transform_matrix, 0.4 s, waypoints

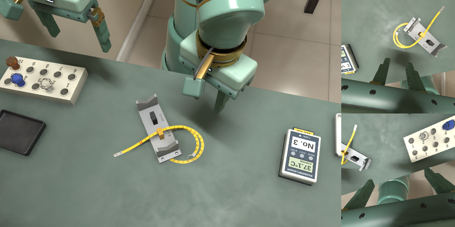R 388 -139 170, 0 0 -100, 0 -100 0, 110. L 415 141 138, 6 -3 -100, -33 -94 1, 36. Camera 688 206 586, -43 -23 -87, -38 92 -6
right matrix: 1.000 0.000 -0.001 0.388 0.000 -1.000 -0.001 -0.139 -0.001 0.001 -1.000 0.170; gripper: 0.110
left matrix: 0.942 -0.330 0.064 0.415 -0.329 -0.944 -0.032 0.141 0.070 0.009 -0.997 0.138; gripper: 0.036

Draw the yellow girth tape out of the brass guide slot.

right matrix: 1.000 0.000 -0.001 0.388 0.000 -1.000 0.000 -0.139 -0.001 0.000 -1.000 0.170
left matrix: 0.691 -0.712 0.127 0.446 -0.702 -0.702 -0.120 0.066 0.174 -0.006 -0.985 0.065
